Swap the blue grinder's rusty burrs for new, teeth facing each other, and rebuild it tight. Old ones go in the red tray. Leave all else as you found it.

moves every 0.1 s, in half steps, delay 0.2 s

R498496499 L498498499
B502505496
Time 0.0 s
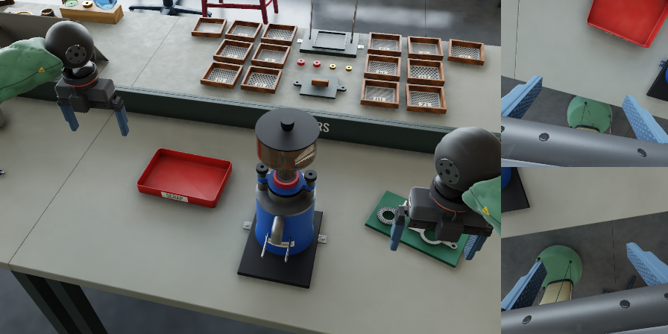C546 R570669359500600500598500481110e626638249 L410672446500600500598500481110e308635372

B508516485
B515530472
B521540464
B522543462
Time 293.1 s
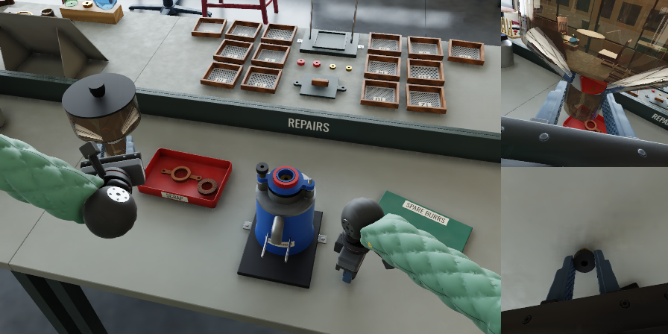C546 R550748396499600500449499414026e606657287 L425661425482516597598500519047e321601391

R495416503500466500500e495472503
R490402511500446500500e491468512
R484390518500432500500e487464522
R479384525500422500500e484464528
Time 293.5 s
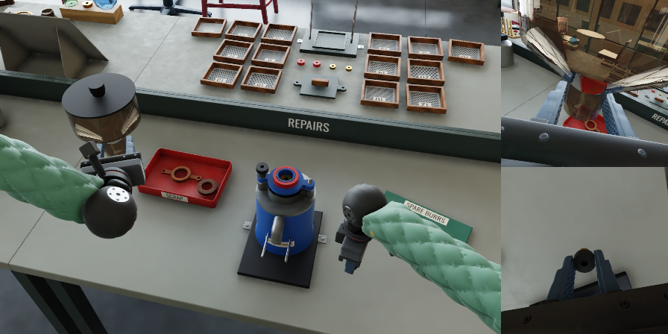C546 R550734396500600500464500407026e606652286 L425661425482516597598500519047e321601391

R479388525500422500500e483466531
R477384526500420500500e481466533
R477384526500420500500e480466536
R476388528500420500500e477468540
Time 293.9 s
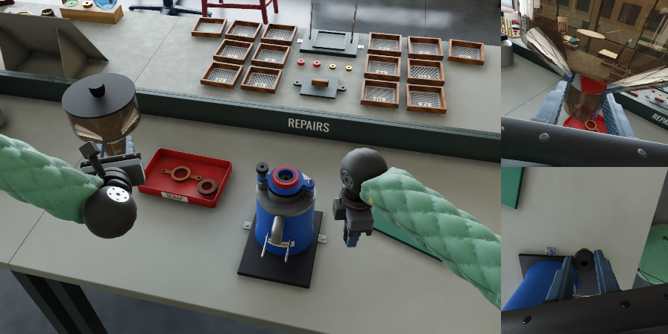C546 R546708402500600500524500403026e603644289 L425661426482516597598500519047e321601391

R473390535500418500500e472466548
R462406548500414498500e466472563
R449422563501410498500e457478582
R440450576502412500500e450488596
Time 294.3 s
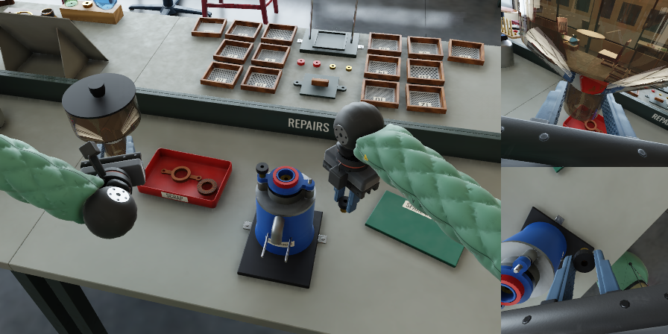C546 R542689408500600500568500427026e598636297 L425661425482516597598500519047e321601391

R438476578500418500500e450498596
R451510563500426500500e459512581
R465532543502434500500
R482546521502456500500
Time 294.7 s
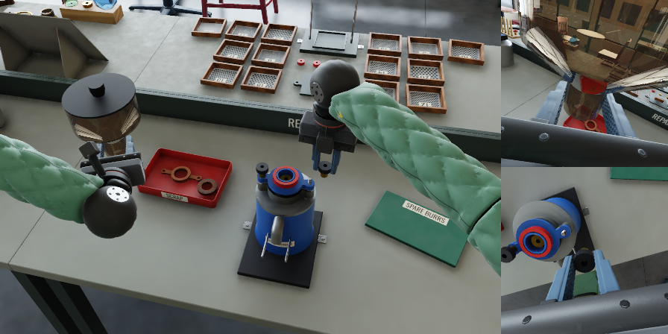C546 R530681423500600499598500479026e589634313 L425661426482516597598500519047e322601391

R493540506502476500500
R498524499
hold
R498498499500500500500
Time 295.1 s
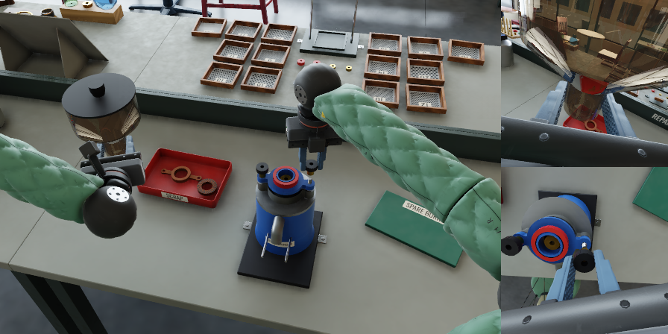C546 R527690428500600500600500507026e589639317 L425661425482516597598500519047e321601391

hold
hold
R500500498
R500506498
